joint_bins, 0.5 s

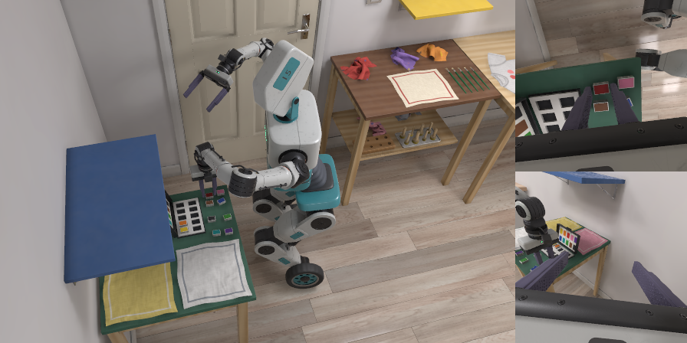R joints 106 79 -70 134 -81 46 -161, 434 -134 1081, 63 68 -38, 73 -68 0, 128. L joints -49 144 53 116 116 -69 -14, 397 166 831, 1 1 -100, -98 -21 -1, 37. Torso joints 206. Base. Camera 263 1407 2419, -4 -65 -76, -100 5 1

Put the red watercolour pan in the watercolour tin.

128 128 128 128 128 128 128 255 125 129 125 129 124 132 130 68 128 128 128 128
